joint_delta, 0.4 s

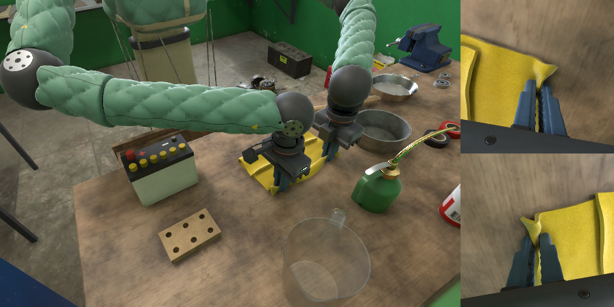R joints 66 22 -82 80 68 -85 -37, 850 -12 895, 0 0 -100, -100 -8 0, 9. L joints 60 34 -74 88 65 -87 -35, 835 156 895, 0 0 -100, 100 8 0, 6. Torso joints 822. Base. Camera 1150 -291 1396, -64 31 -70, 48 88 -5

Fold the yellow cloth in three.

R498503500505500499503501 L498502500504500501502494 B500500500
